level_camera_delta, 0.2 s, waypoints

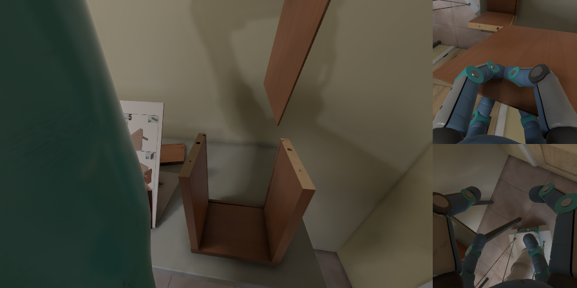R 474 38 -100, 31 82 49, -43 57 -70, 70, tips 0 -42 123, 42 0 124, 0 42 123, -42 0 123. L 117 -84 277, 1 99 -14, -68 11 72, 0, tips 0 7 121, 8 0 123, 0 -7 122, -7 0 122. Base. Head 57 32. Camera 375, 0 53 85, 100 0 0

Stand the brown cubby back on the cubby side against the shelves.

R500500500500500500499t500500500i500500500m500500500r500500500 L494499498501519503499t500476479i468490471m498532473r531492473 B500500500 E500500
